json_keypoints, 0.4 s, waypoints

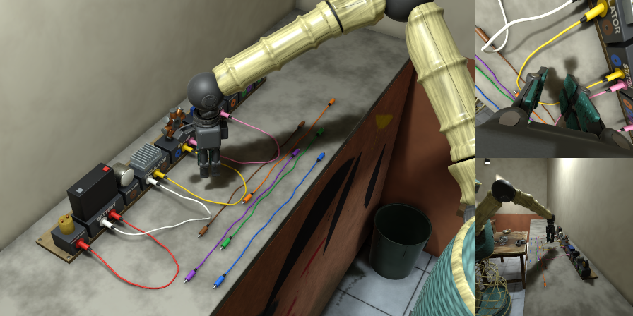R 747 -275 1094, 1 -1 -100, 54 -84 1, 33. Base. Camera 289 648 2053, 28 -68 -67, -92 -38 0
{"arm": {"points": [746.0, -273.5, 1214.0, 732.4, -252.3, 1093.7, 761.3, -296.9, 1094.3]}, "base": [0.0, 0.0, 0.000]}

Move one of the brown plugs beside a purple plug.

{"arm": {"points": [711.8, -197.1, 1207.8, 687.3, -186.6, 1087.7, 736.9, -207.8, 1087.9]}, "base": [0.4, 0.0, 0.001]}
